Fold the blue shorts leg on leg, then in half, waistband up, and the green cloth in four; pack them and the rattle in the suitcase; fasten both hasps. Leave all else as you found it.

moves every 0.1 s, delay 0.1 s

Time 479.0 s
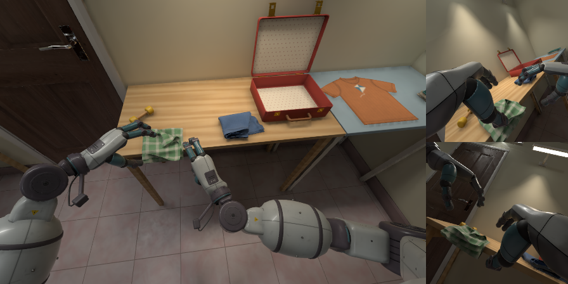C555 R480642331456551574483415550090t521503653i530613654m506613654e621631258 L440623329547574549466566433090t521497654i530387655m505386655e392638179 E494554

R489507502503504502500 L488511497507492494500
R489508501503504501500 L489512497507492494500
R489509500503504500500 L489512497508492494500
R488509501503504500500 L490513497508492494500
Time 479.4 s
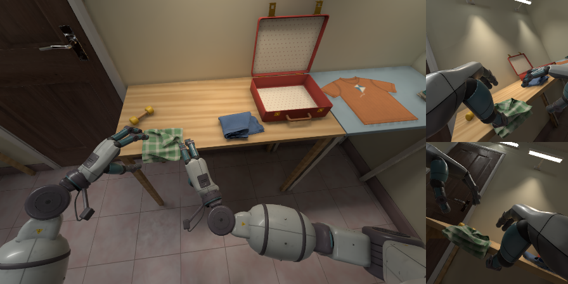C555 R475645331459547578488412546090t521503653i530613654m506613654e613637256 L435628328546563562480576438090t521497654i530387655m505386655e405642169 E494554

R489509501503504501500 L490513498507492494500
R490509501503504501500 L492514498507493494500
R491508501503504500500 L494514498507493494500
R492506502503504500500 L496515499507493494500e540509494
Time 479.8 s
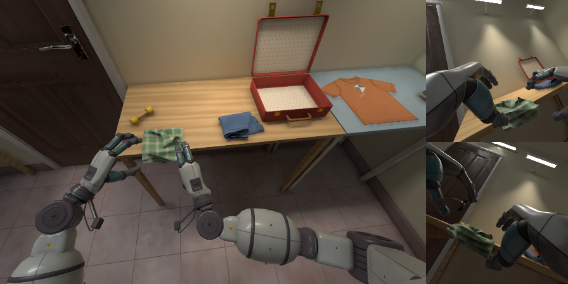C555 R470648332464543583492410543090t521503653i530613654m506613654e605642254 L431633327544552574494583445090t521497654i530387655m505386655e424647164 E494554

R493505502502504501500 L498515499506493495500e532505495
R495504503502503501500 L498516499506494496500e527504497
R496503504 L499518500506496497500e524504500
R497503506 L500523502505498498500e518504505
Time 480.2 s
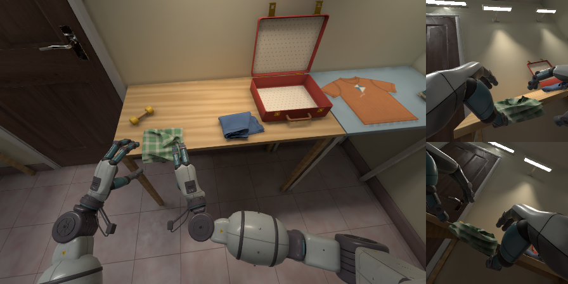C555 R468650333467540586494409540090t521503653i530613654m506613654e600644254 L429640327540541582505588453090t521497654i530387655m505386655e437649163 E494554

R497502508 L501525505504500500500e512504508
R496501509 L502521506503500500500e506504509
R496501509 L503515507503500500500e501503508
R498501509 L504509510e491502508
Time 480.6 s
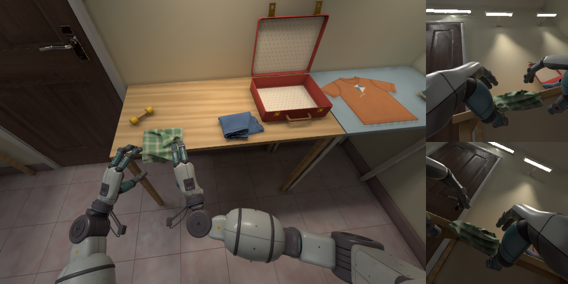C555 R466651336467540586495409540090t521503653i530613654m506613654e598644256 L430649329539536585506591459090t521497654i530387655m505386655e441651167 E494554

R499501509 L505505514e483501508
R499500508 L506504515e480500508
R498500507 L506502514e481499508
R499500504 L503501509e488500505
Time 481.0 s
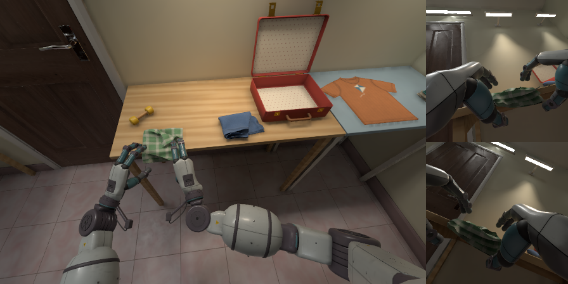C555 R466651340467540586495409540090t521503653i530613654m506613654e597644257 L432651335539535585505591460090t521497654i530387655m505386655e433651171 E494554

L501500503
hold
hold
R499503503 L501501502
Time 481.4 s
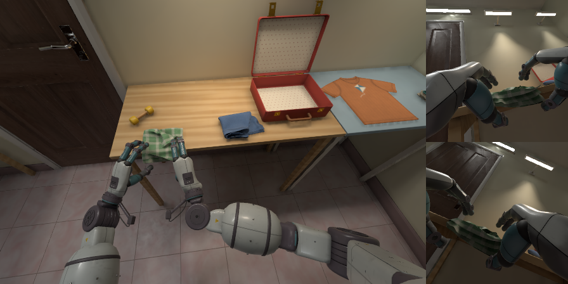C555 R465651341467540586495409540090t521503653i530613654m506613654e597644258 L433651336539535585505591460090t521497654i530387655m505386655e432651171 E494554

R498505506e497499505 L501502505e493499503
R497505507e496499506 L502502506e489499504
R497504507e496499505 L501501506e491499504
R497503507 L502501506e495500505
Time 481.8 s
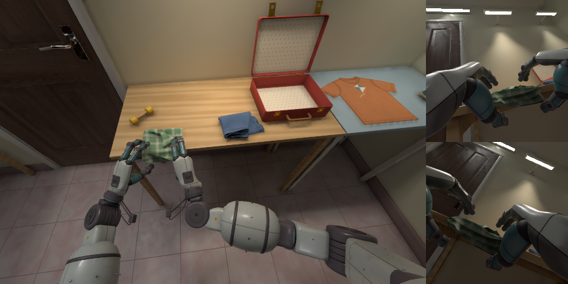C555 R464653343467540586495409540090t521503653i530613654m506613654e596644259 L433652338539535585505591460090t521497654i530387655m505386655e429651173 E494554

R498501507 L502500506e498501505
R498501508 L502500507
R497500509 L502500508
R497499510 L502500508
